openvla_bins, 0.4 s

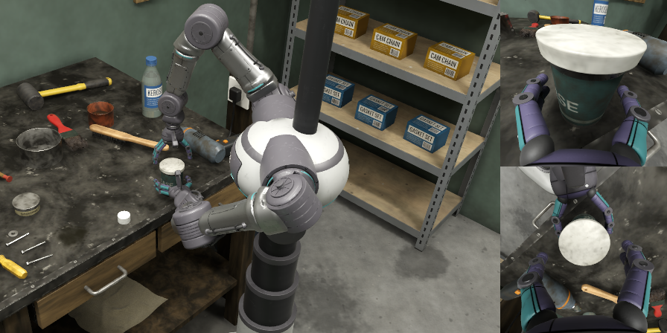R -206 -23 1526, -9 81 57, -95 10 -28, 81, tips 0 -47 96, 8 46 97, -8 46 97. L -213 40 1567, -39 -38 84, 92 -16 36, 77, tips 0 45 96, 8 -44 97, -8 -44 97. Camera 990, 8 -81 -58

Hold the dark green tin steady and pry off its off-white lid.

127 141 137 128 128 128 250 128 128 128 128 128 128 128 128 128 128 128 128 128 128 128 195 128 124 128 128 134 128 128 134 128
